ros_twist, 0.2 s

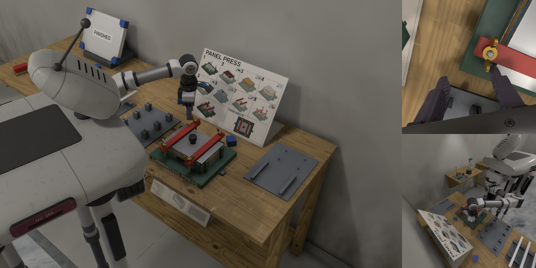R 650 233 108, 0 -1 -100, -64 -77 1, 54. Base. Camera -38 -783 1029, 45 62 -65, 80 -59 -1

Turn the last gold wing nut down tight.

twist: {linear: {x: 0.105, y: 0.011, z: -0.001}, angular: {x: -0.01, y: 0.01, z: 0.10}}
gripper: {position: 0.054}
cmd_vel: {linear: {x: 0.000, y: 0.000}, angular: {z: 0.00}}
